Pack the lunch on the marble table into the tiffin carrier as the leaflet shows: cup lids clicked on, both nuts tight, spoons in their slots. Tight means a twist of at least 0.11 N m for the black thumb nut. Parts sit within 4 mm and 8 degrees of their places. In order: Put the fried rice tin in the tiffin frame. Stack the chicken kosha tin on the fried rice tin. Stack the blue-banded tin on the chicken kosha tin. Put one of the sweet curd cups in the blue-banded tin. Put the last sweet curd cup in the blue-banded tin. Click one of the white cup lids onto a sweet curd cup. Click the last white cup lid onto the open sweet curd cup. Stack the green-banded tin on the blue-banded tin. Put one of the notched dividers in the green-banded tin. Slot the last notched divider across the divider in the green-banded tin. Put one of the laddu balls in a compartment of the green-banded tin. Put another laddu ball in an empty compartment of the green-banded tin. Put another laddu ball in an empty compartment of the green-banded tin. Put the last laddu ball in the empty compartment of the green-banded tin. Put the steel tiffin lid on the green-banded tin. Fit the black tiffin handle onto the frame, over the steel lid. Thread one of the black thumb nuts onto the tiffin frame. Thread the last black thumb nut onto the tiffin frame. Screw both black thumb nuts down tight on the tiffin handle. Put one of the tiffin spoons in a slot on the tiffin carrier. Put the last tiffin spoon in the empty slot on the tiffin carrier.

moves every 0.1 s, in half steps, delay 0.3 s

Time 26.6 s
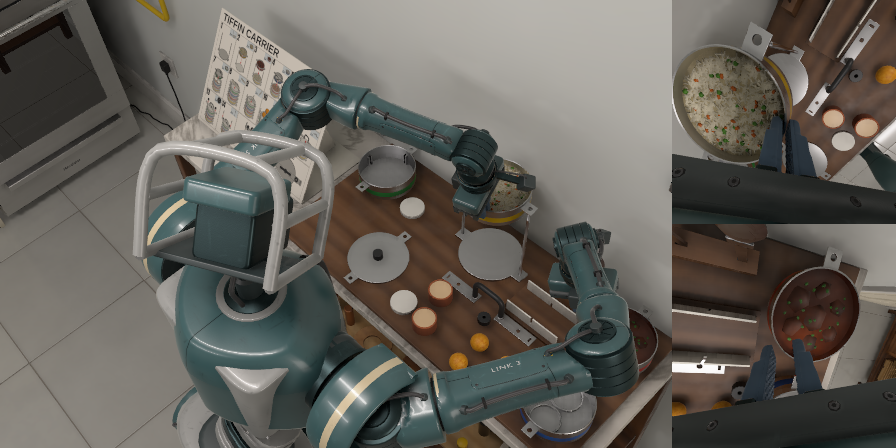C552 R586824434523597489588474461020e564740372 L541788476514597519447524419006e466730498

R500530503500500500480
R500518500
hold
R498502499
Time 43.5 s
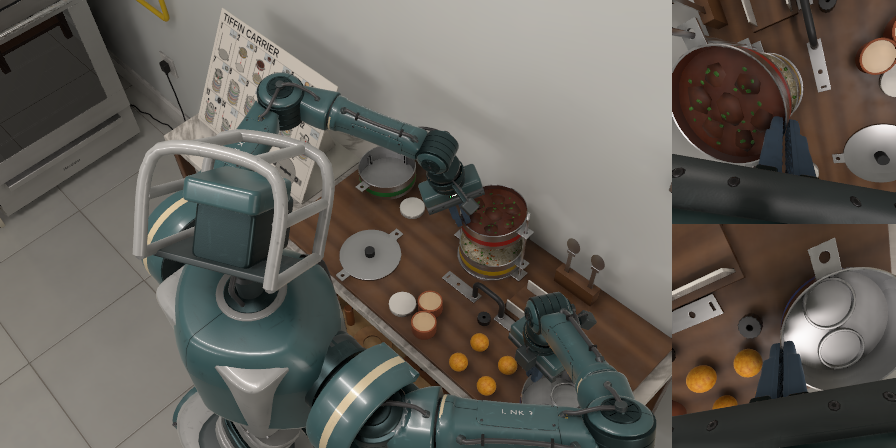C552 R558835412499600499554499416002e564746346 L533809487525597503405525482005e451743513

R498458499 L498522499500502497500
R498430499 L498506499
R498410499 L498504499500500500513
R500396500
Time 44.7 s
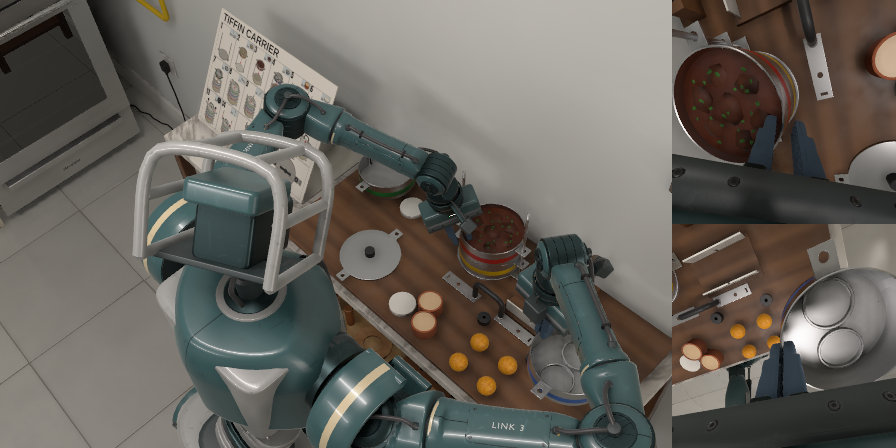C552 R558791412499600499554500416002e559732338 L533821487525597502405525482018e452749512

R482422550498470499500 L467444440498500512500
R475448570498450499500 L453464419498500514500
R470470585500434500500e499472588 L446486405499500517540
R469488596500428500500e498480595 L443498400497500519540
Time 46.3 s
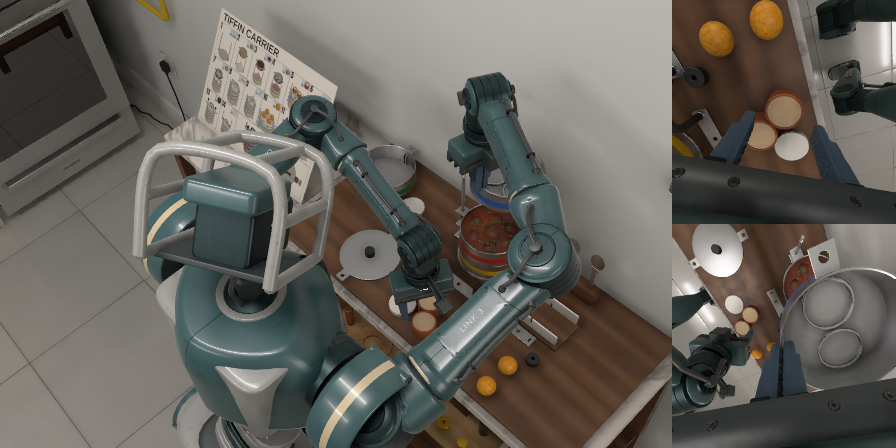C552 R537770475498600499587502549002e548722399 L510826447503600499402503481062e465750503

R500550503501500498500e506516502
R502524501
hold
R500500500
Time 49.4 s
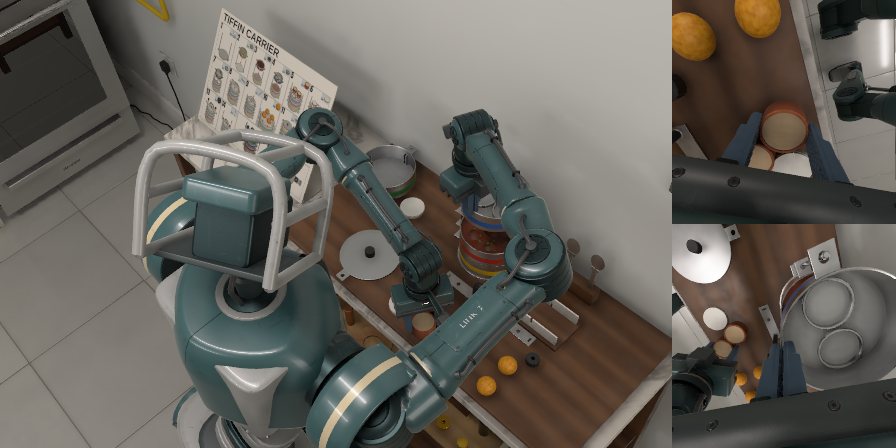C552 R536794480502600500584498555002e548733406 L510838447502600499402502481049e466756502

R500514500
R499532502
R500552500498500499500
R502562501
R502560501e500528506
R500548500e499516504
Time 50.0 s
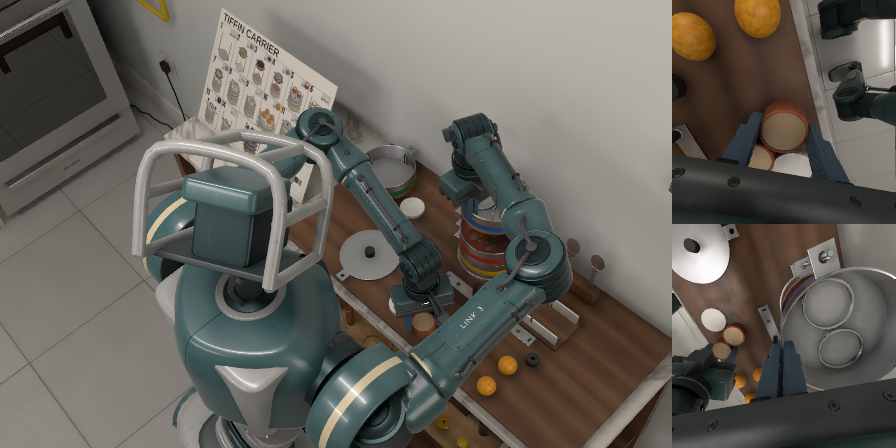C552 R535797480502600500584498555002e548735406 L510838447502600499402502481049e466756502

R500534500
R500520500
R500510500
R500508500500500500516
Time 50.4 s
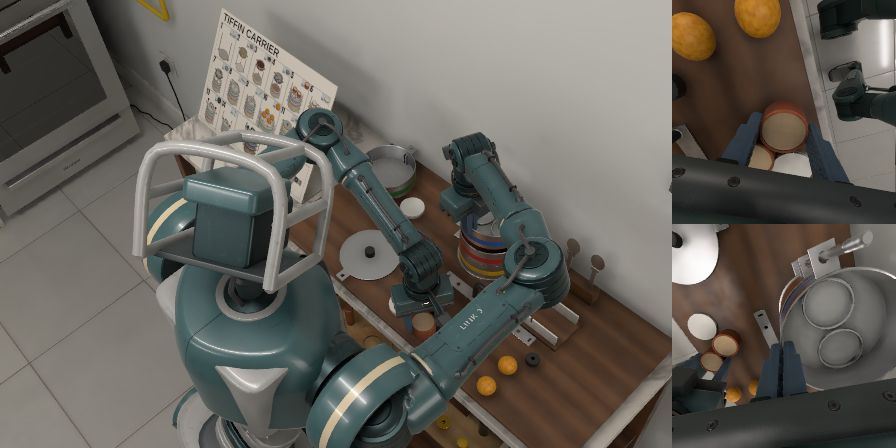C552 R536809480502600499583498555002e548741408 L510838447502600499402502481049e466756502

hold
hold
hold
hold
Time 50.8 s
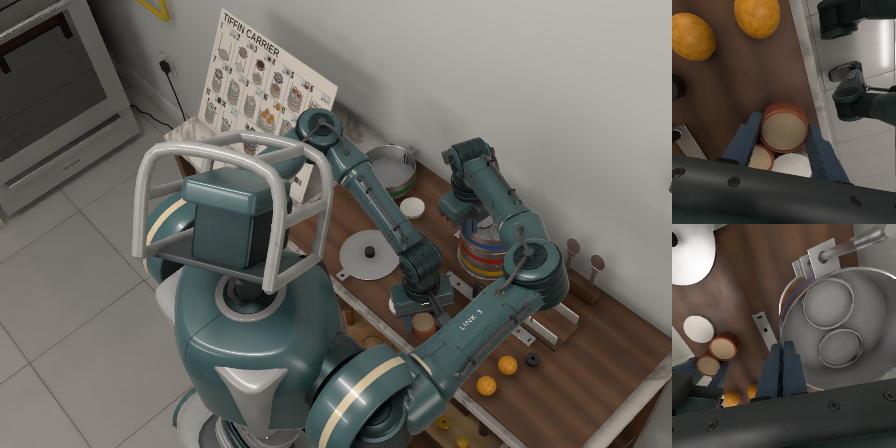C552 R535811480503600499583498555003e548742408 L510838447502600499402502481049e466756502

hold
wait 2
R500494500
R501474496
R506450487500504500500
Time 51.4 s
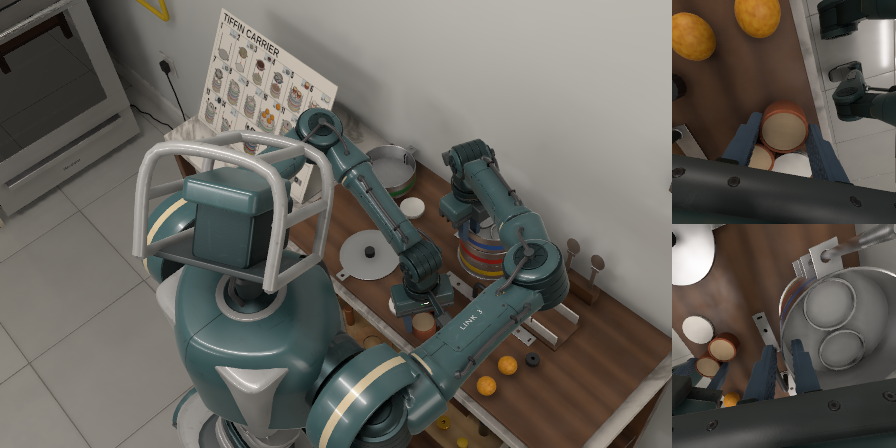C552 R535812480503600499583498555018e548742408 L510838447502600499402502481049e466756502

R518434457500520500500
R530432424500538500500e539450423
R541442399502550501500e545452400
R546456387500556503522e544464386 L500496500
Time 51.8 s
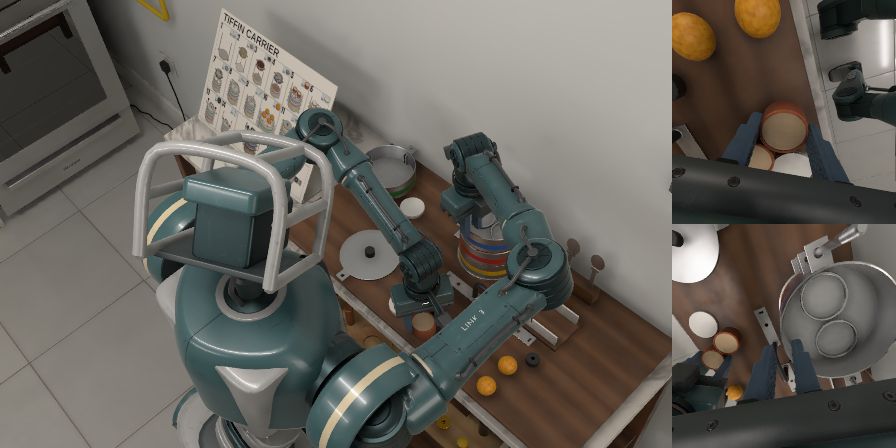C552 R536805478503600499585498553018e549739406 L510838447502600499402502481049e466756502

R548464381499558502500e538476380 L500476500
R546464380499558502500e528480377 L500450500
R546464380499558502500e518484376 L500422500
R548464381499558502500e509490374 L502404501
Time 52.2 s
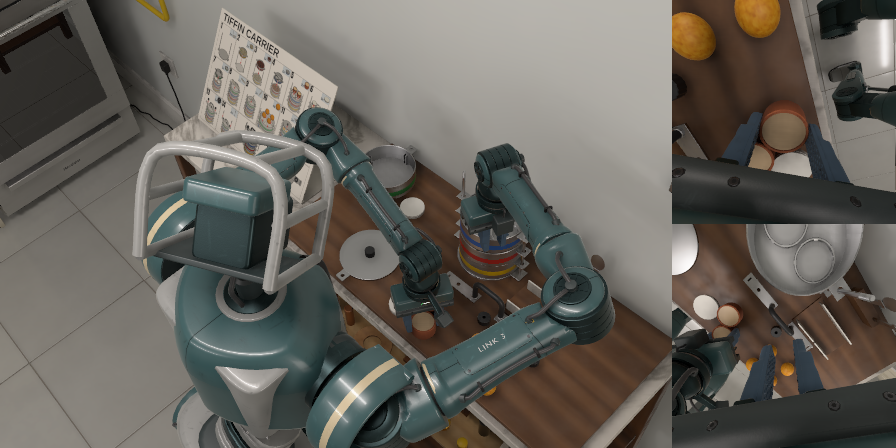C552 R545794457502600500598498519026e558730387 L510837447502600499402502481049e466756502

R547466382499556502500e501498375 L506396508
R544468388499554502500e493506384 L513398516502496501500
R538474409500544500500e488506406 L526412538502488501500
R527482434500532500500e489508436 L539432559500478500500
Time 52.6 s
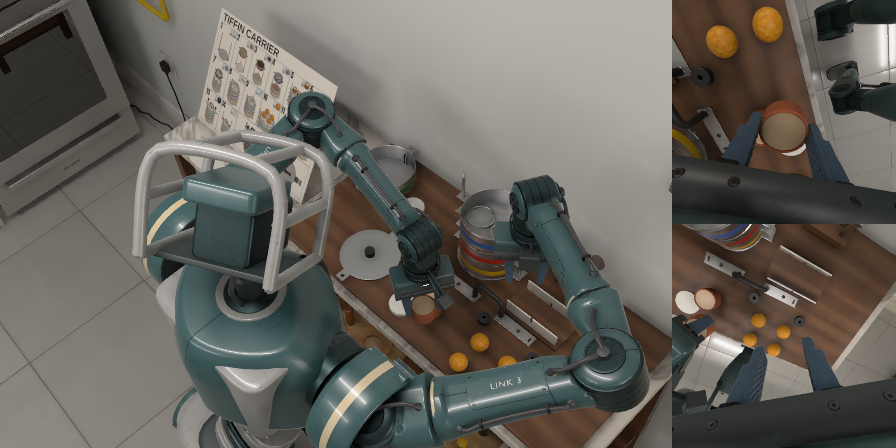C552 R554786432501600500598499478040e562727361 L510820447502600499402502481049e464748504

R513490466499516502500 L551458577499474502500
R505496491 L557476585500472500500
L558484586500472500500e500500500
L559486589500472500500e503498497
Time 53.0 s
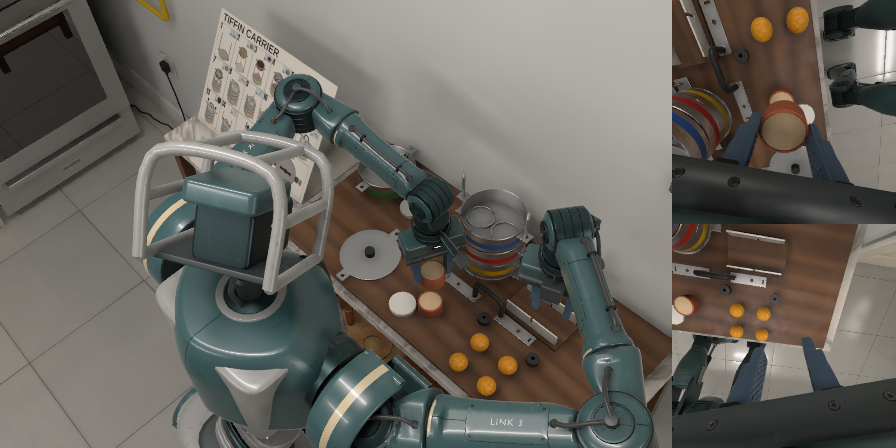C552 R560781415501600500587499451040e559728340 L517803456502600499404502471049e461738505

L559486589501472498500e509498492
L560486587501472498500
L558486586501472498500
L557490582500472500500
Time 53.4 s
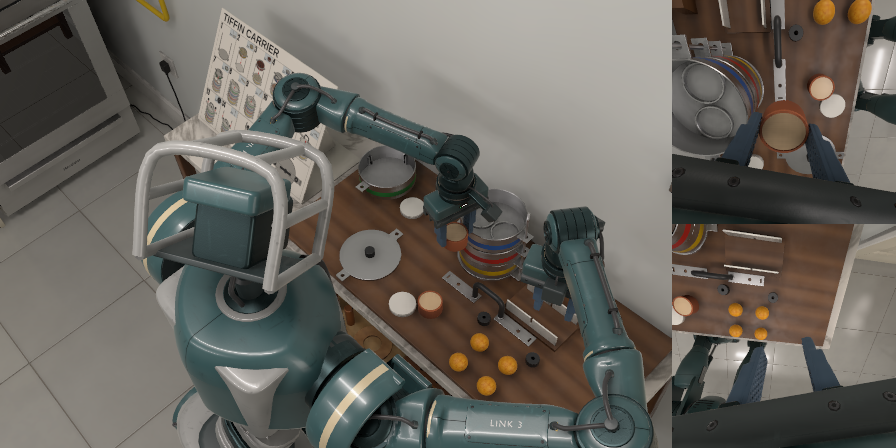C552 R561781414500600500587499451040e559729339 L529799474501600498412500452049e460738506

L542506562500480500500
L526522538501488498500
L511520517
hold
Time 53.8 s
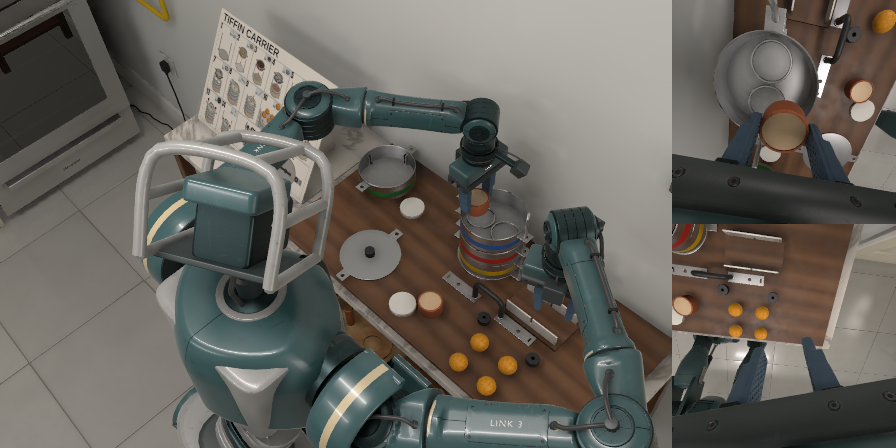C552 R561781414500600499587499451040e559729339 L541797492502600498424500435049e465740502

hold
hold
R484514513500490500522 L503518500500498500500
R466532531500476500500 L504538501500496500500
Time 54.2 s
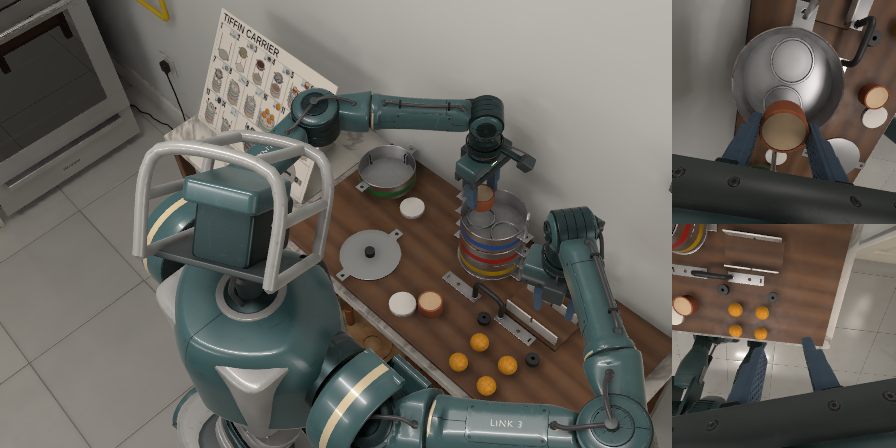C552 R561781414500600499587499451040e559729339 L543800495502600499426501433049e467743500

R446552551498460499500 L503550500e505518497
R432564565498448499500 L502546501
R422570571500442500500 L500528500
R421572572502440501500e506512599
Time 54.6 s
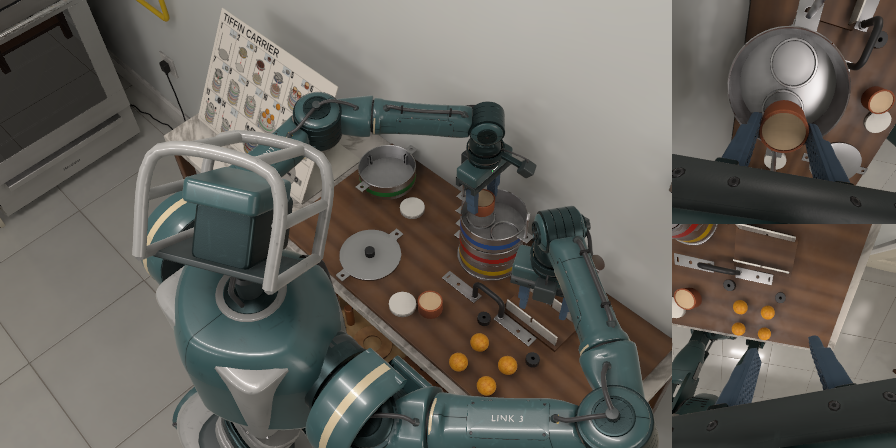C552 R556785419500600499592499461059e560729342 L544805495502600499427501432049e468745500

R423572573502440501500
R423572573500442500500
R421572575500442500500
R420572574500440500500e477536611
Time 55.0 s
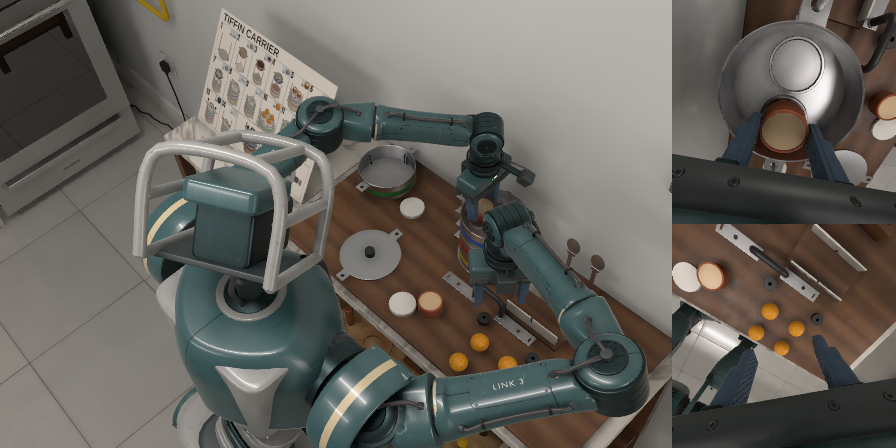C552 R540800434501600499600499502062e563731361 L544810495502600499427501432049e468747499

R423572573502440501500e469536605
R428570567502446501500
R447562550502462501500
R471552528501478498500
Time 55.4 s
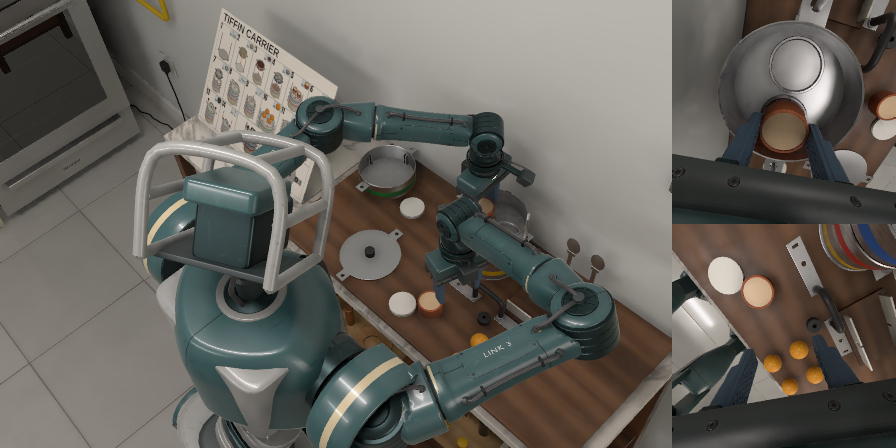C552 R524815449501600498590500544062e560737385 L544810495502600499427501432049e468747499

R491530511501490498500
R497510503
hold
hold
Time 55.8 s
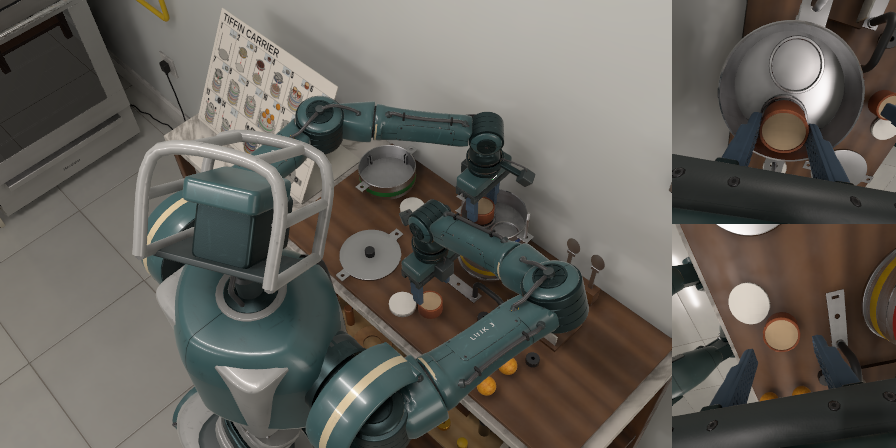C552 R514828458501600499576500565062e554745400 L544810495502600499427501432049e468747499

L500502500
L500506500
L500508500
L500510500
L500510500
L500510500
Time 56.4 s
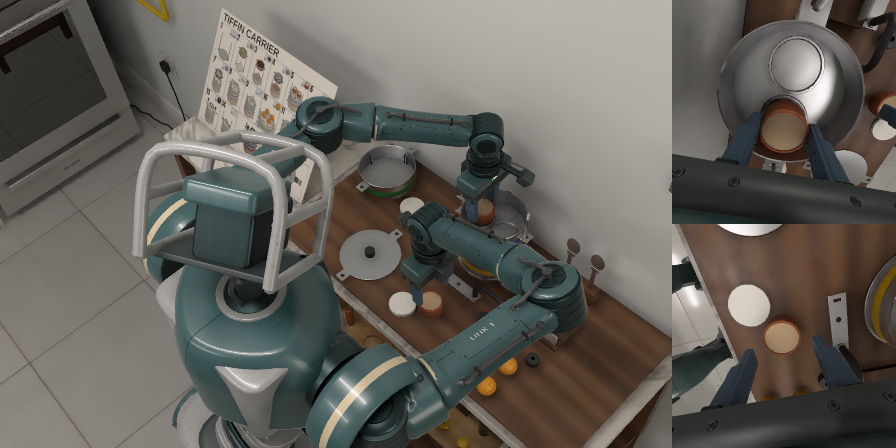C552 R514828458501600499576500565062e554746401 L544811495502600499427501432049e468747499

L500506500
L500500500
hold
hold
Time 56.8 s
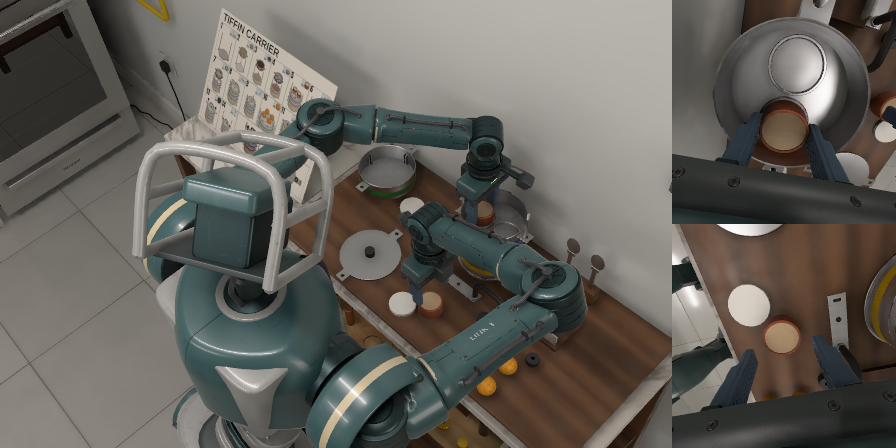C552 R514828458501600499576500565062e554746400 L544812495502600499427501432049e468748499

hold
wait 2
R498518499 L500500500500500500510
R498536496 L500500500500500500507
R497542495
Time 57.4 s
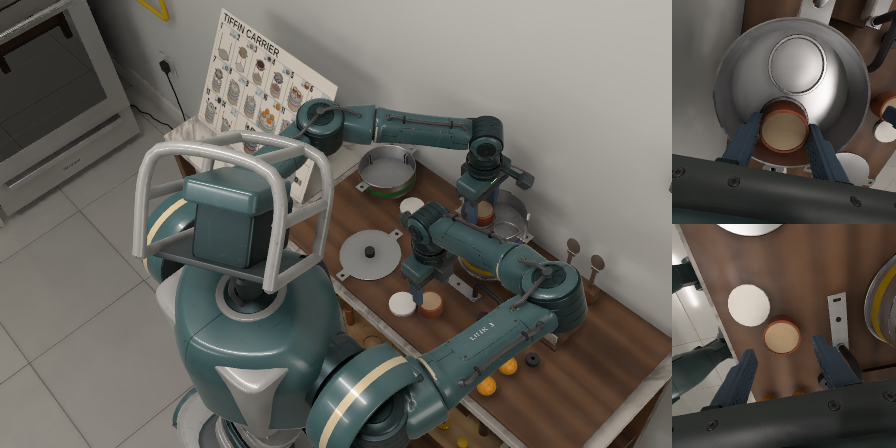C552 R515828458501600499576500565062e554746400 L544812495502600499427501432049e468748499

R498536496
R498532499502500501500
R500528500502500501460 L500496500
R500518500500500500460 L500474500
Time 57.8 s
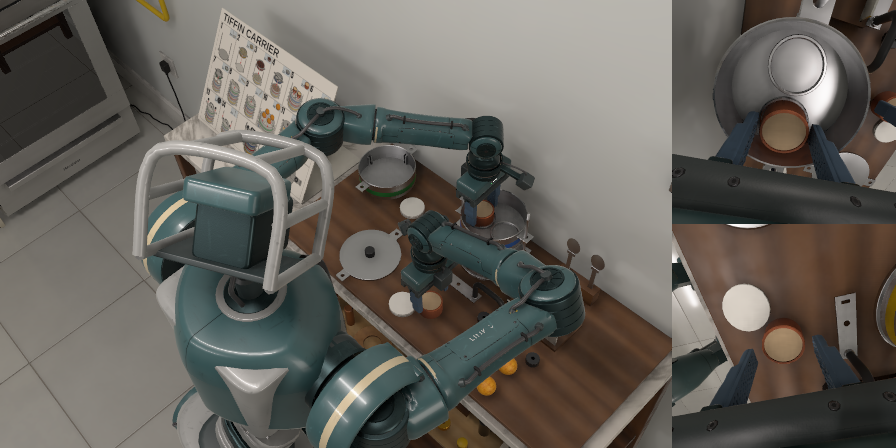C552 R514834457501600499576500565062e554750401 L544812495502600499427501432056e468748499

R500506500500500500460 L500444500
R500500500500500500460 L500410500
R500500500500500500490 L496390502499498502500
R500500500500500500490 L472392508499486502500e474438512
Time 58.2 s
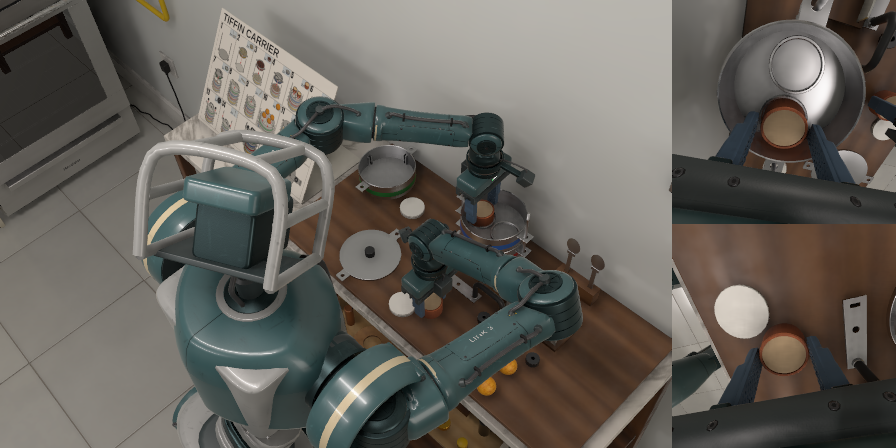C552 R514839457501600499576500565049e553753401 L544809495502600499427501432056e468747500

R500500500500500500490 L442414516500470500484
L407448524500452500500
L386478527499442502500
L373492529499436502500
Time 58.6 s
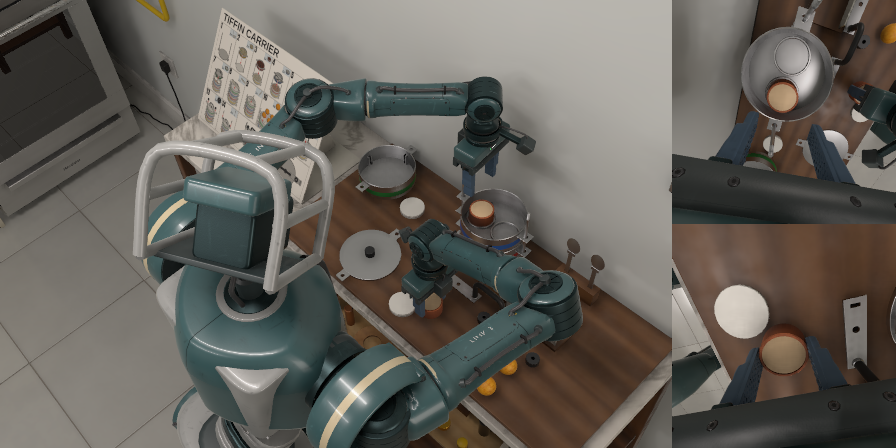C552 R514839457500600500576500565049e553753401 L540787496502600499432501427056e466737500

L371492530499434502500e377484550
L369492528499432502500e373486539
L371492530497434503500e375494528
L373494529497436503500e375500518
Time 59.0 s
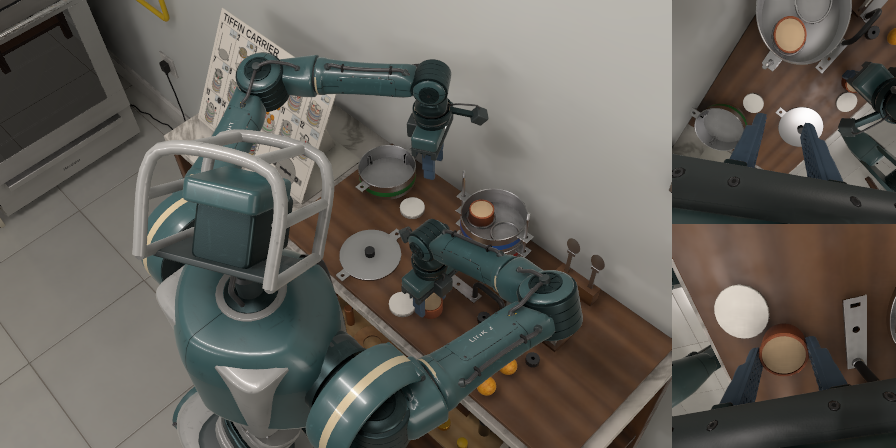C552 R514839457500600499576500565049e554753401 L517782502503600500467501406040e445731514

L379494529497438503500
L401494521499448502500
L429498516499462502500
L464500509499480502500
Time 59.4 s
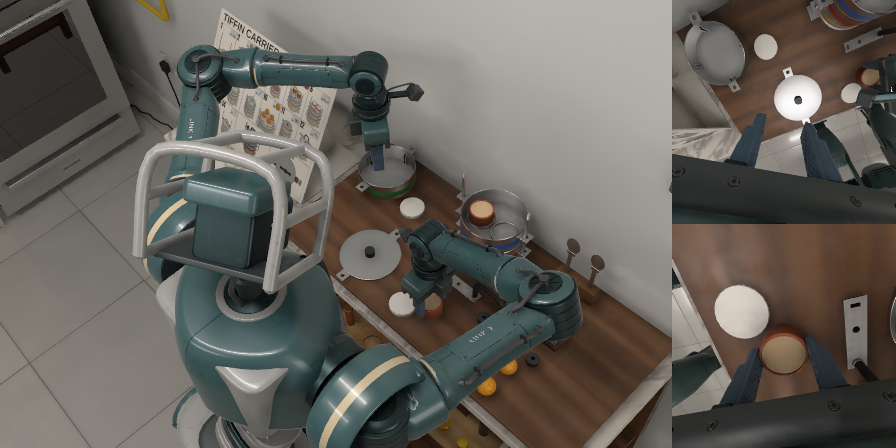C552 R514839457500600499576500565049e554753401 L490780509503600499514499401040e418729520

hold
L498500499
hold
R500496500 L502504501500502500526
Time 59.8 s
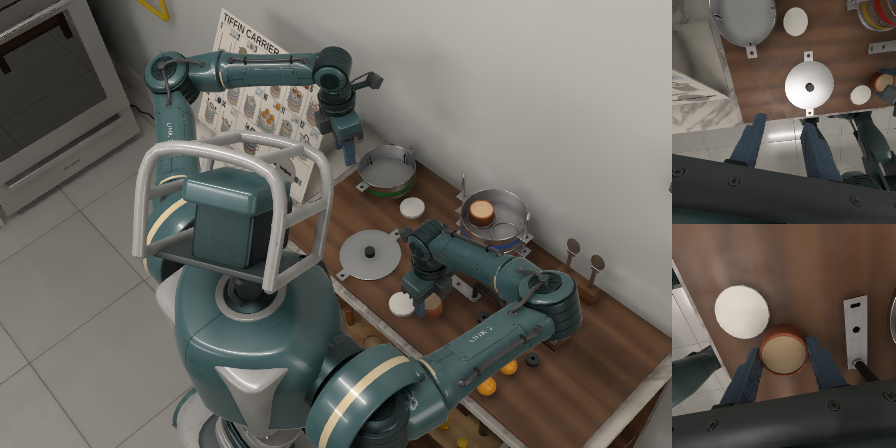C552 R514839457500600499576500565049e553753401 L478779512503600499536498407040e402732521

R500478500 L513520506500514500500
R500452500 L528540510500530500500
R500424500e504454493 L545566517500548500500
R500406500e503438487 L560586525500564500500
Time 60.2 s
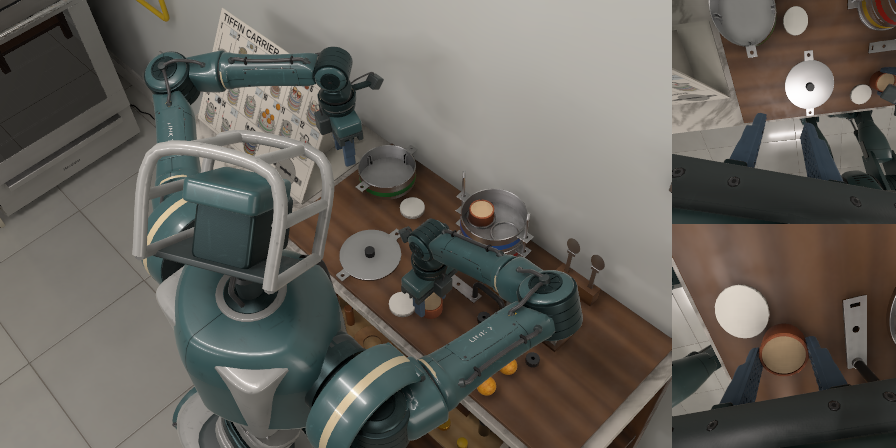C552 R514839457500600499576500565049e553753401 L478780512502600499535498406044e403732521

R500398500 L566596527501572498500e567534507
R500398500 L568600528501574498500e570538504
R508396506 L571596528501574498500e574536499
R518408513 L569600527501574498500e575546495
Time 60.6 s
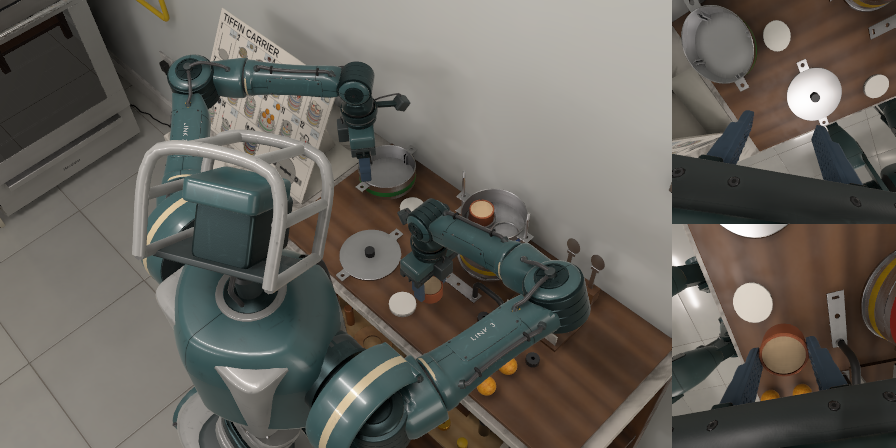C552 R514822457500600500576500565049e554744399 L488795516501600498497498400066e411736522

R544430529 L569598527500572497500e576552491
R565454544500498500500 L565594526500568497500e571550484
R581480553 L544578519503548497500
R586494557 L524560509503526497500
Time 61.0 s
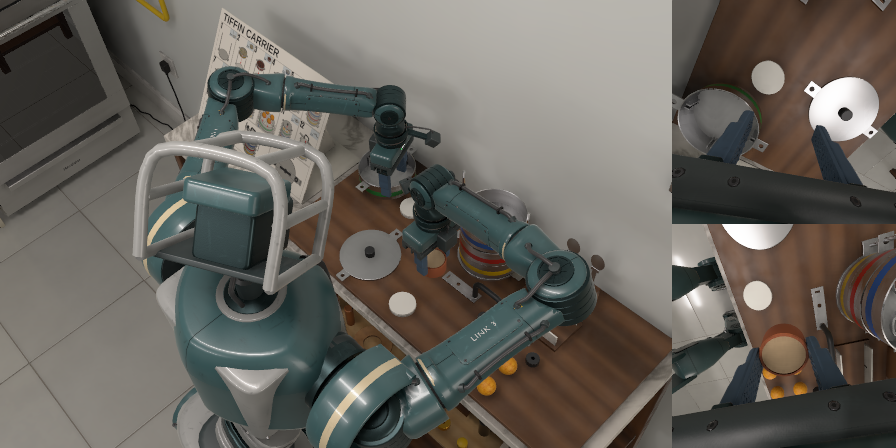C552 R517802459500600500576500565049e554733396 L503815521501600498447499415066e427744522

R584498558501498498500 L509530505
R584500558
R586502557501498498500
R583506554
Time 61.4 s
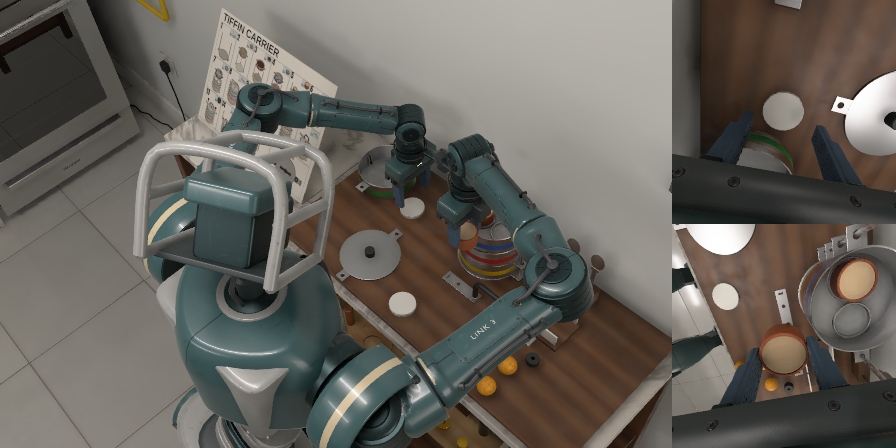C552 R534798470500600499575501566049e553734398 L511830525502600499425500434066e438753519

R559518539
R535530524e485518524
R515524510e493506512
Re499502502
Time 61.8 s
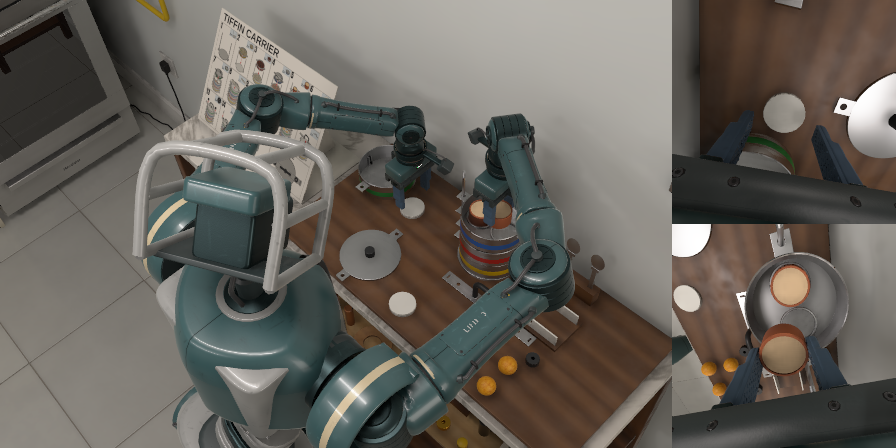C552 R551798481500600499575501567049e550739405 L511830525502600499425501434066e438754519

R500500500
hold
hold
hold
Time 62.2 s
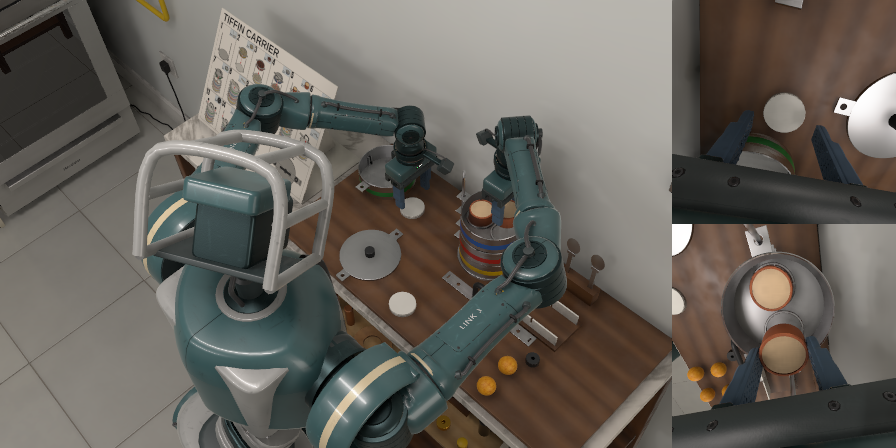C552 R554802483500600500574500567049e548741408 L511830525502600499425501434066e438754519

R500518500500498500500 L500518500
R502538501 L497536500
R502548501 L497542500
R502542501 L499536502
R500526500 L498532499
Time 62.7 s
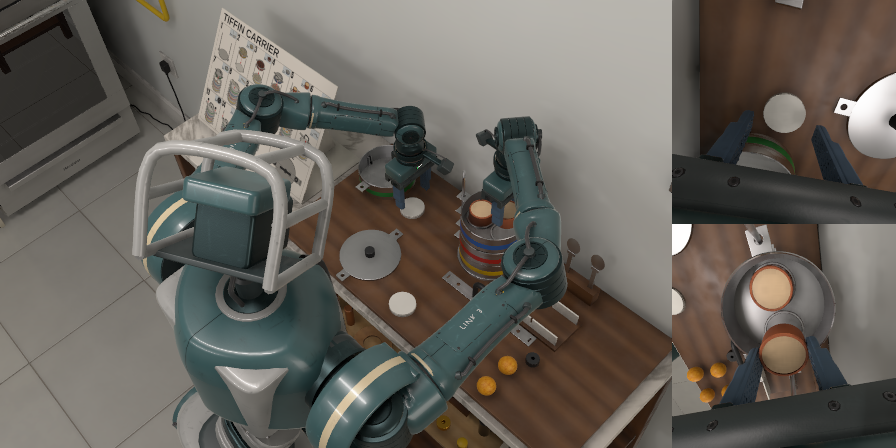C552 R554803483500600500574500567049e548742408 L511831525503600499425501434066e438755519

L497528500502500501460
L499518502502500501460
L500506500500500500460
L501500498500500500460
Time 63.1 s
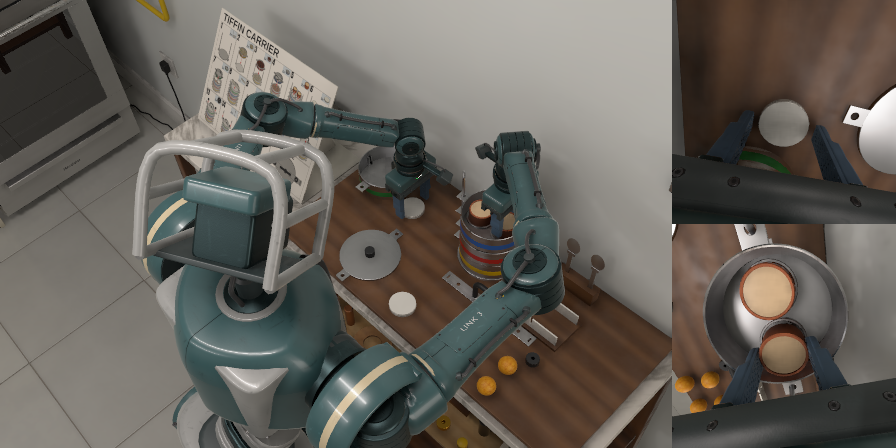C552 R554812483500600500574500567049e548747409 L510840525502600499425501434066e439759518

L501500498500500500490
L500500500500500500490
L500500500500500500490
hold
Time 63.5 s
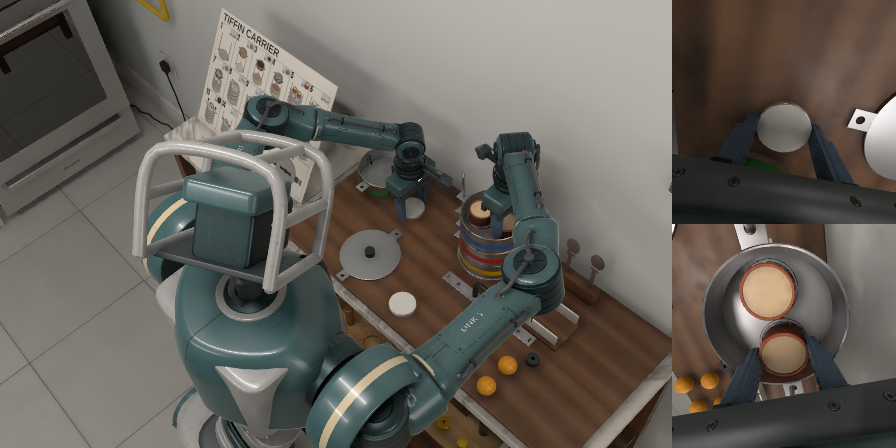C552 R554812483500600500574500567049e548747409 L510842525502600499425501434055e440760518

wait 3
R500502500
R500506500
R500510500
R500510500
R500510500
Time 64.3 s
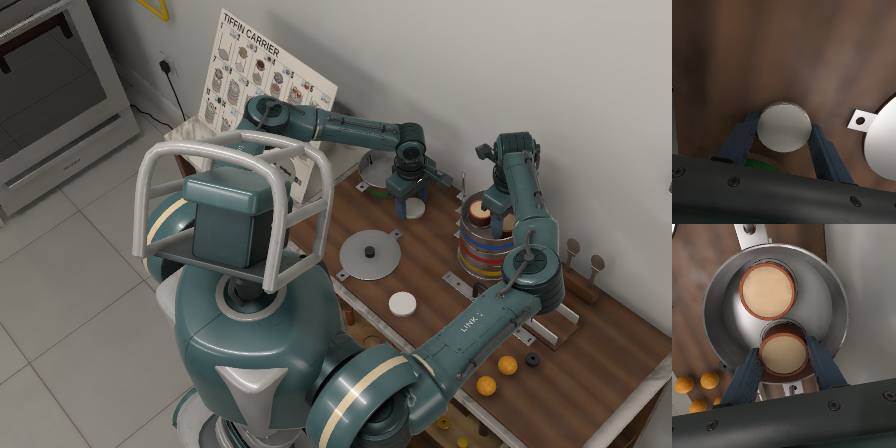C552 R554812483500600500574500567049e548747409 L510842525502600500425501434055e440760518

R500508500
R500506500
R500500500
hold
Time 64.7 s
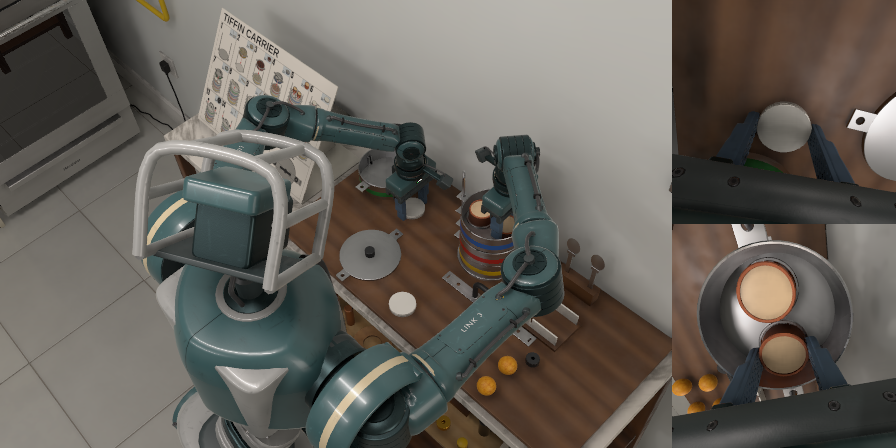C552 R554814483500600500574500567049e548748409 L510842525502600500425501434055e440760518

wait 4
R500500500500500500510
R500500500500500500507
hold
hold
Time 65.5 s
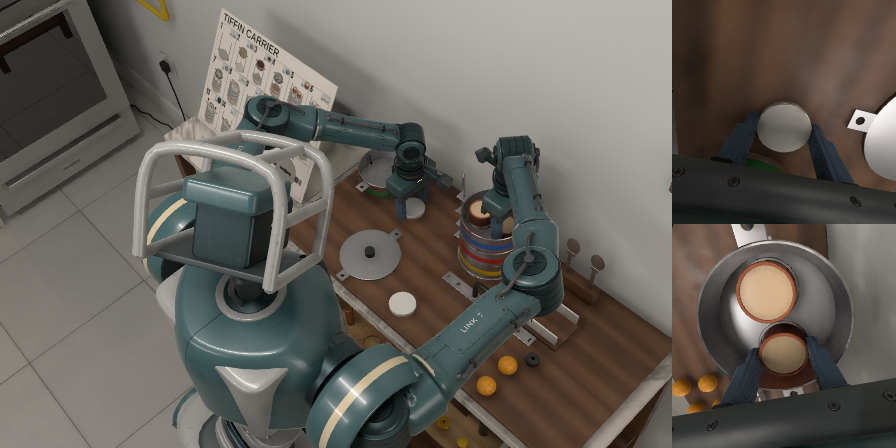C552 R554814483500600500574500567049e548748409 L510842525502600500425501434055e440760518

L500492500
L500472500
L500442500
L502412501
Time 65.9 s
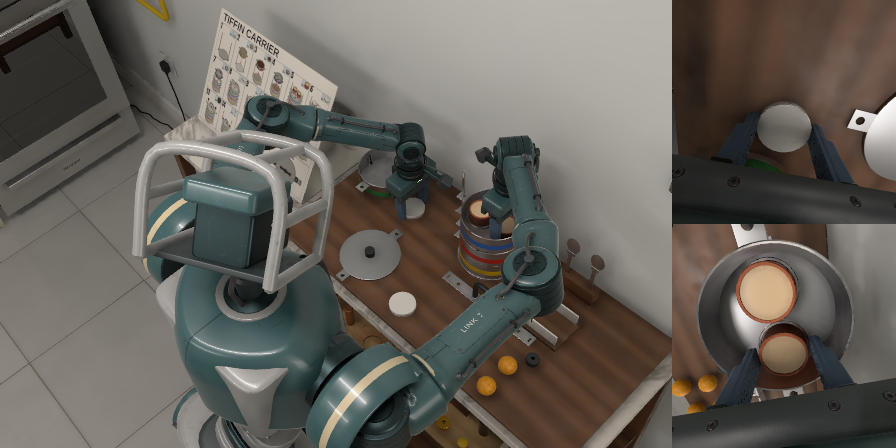C552 R554814483500600500574500567056e548748409 L510842525502600500425501434055e440760518

R500490500 L500394503
R500466500 L500384500e486440504
R494436498 L500380500e489438501
R481406492 L500380500e494442498
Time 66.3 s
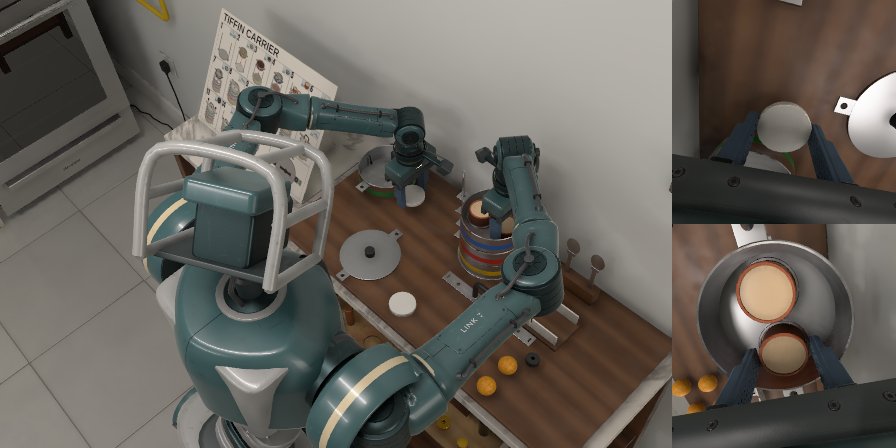C552 R554814483500600499574500567056e548748409 L511828525502600500425501434055e438755519

R457402482 L500382500
R423428467 L502380501
R397462455499502502510e514464468 L512394492
R383486449e509472476 L540422465502498501500
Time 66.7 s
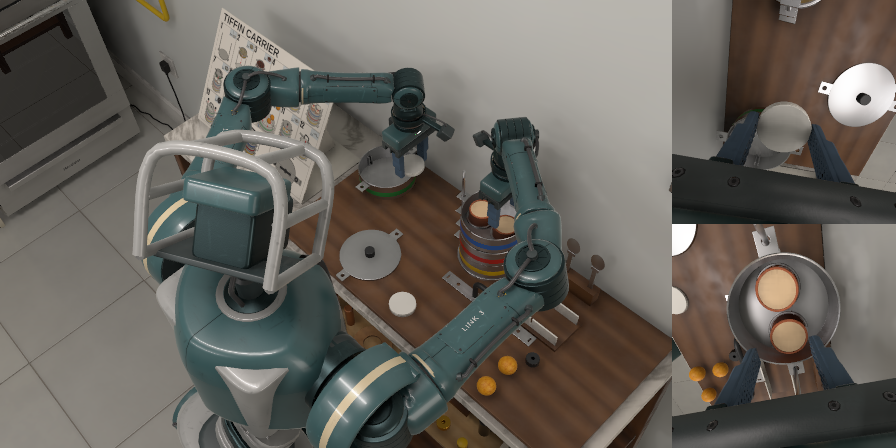C552 R551799482501600500574500567056e548742408 L510803525502600500424501435055e435743520

R381498449499502502500e503478487 L567456442
R378502449499502502500e497482497 L585482427
R384508452e492486506 L587496424
R391526455499502502500e490496512 L588500420
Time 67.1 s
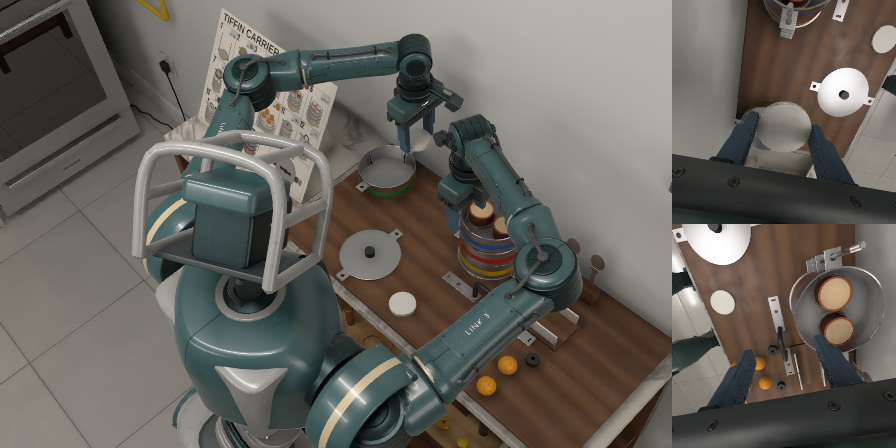C552 R530792473501600500575500567066e551733402 L515783520502600500425501434055e438734517

R413548463 L586506423500498497500
R444572476 L575522433
R471584488 L557542451e556520458
R487592497 L532566475e530528480
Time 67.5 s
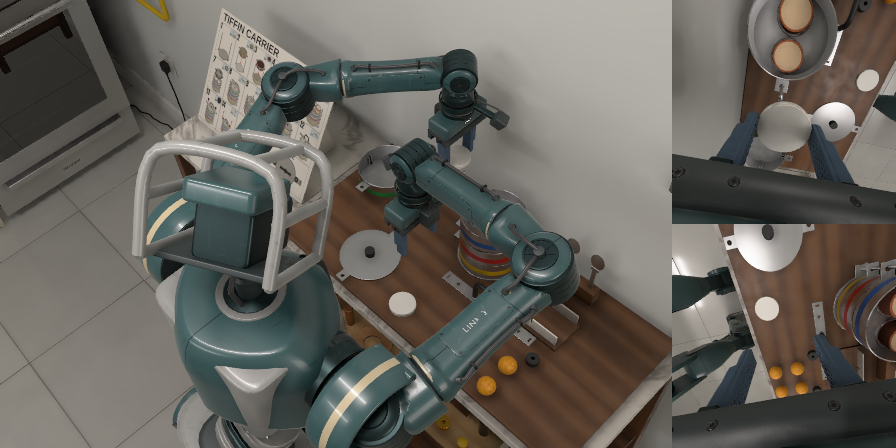C552 R506795464501600500576500565066e550730402 L534782504501600500425501434055e456732507

R496592499 L509576492e510532501
R500592503 L500570500
R500588503 L499548502
R500574500 L500524500
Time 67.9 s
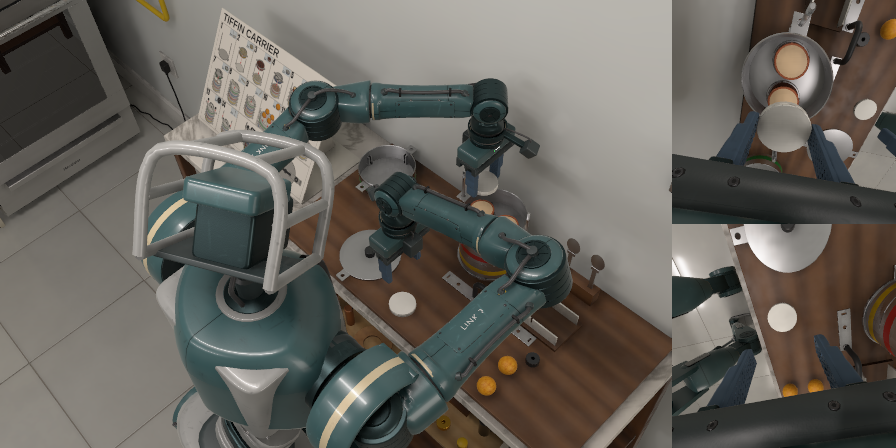C552 R501813461500600499576500565066e549738407 L544792495502600500426501433055e468737498

R500554500e498528506
R500526500e497508503
R500508500
hold
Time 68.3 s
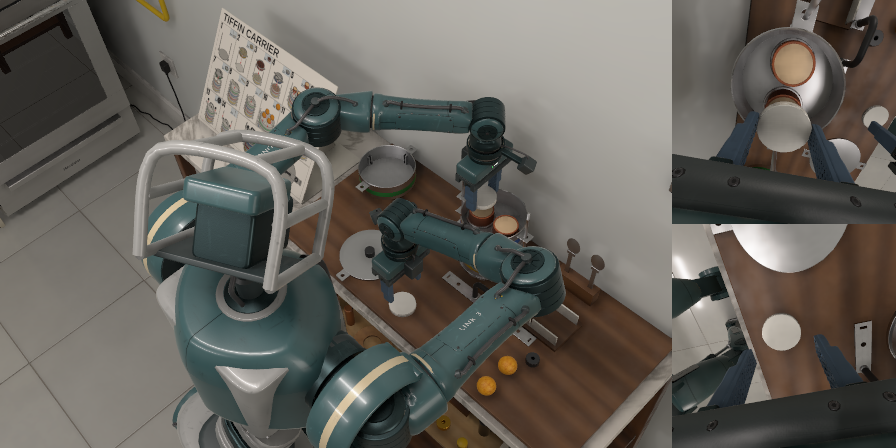C552 R501830461500600499576501566066e548748409 L544801495502600500426501433055e468742499

hold
hold
R498516499500502500500 L499514502499498502500
R497534497 L499530502499496502500
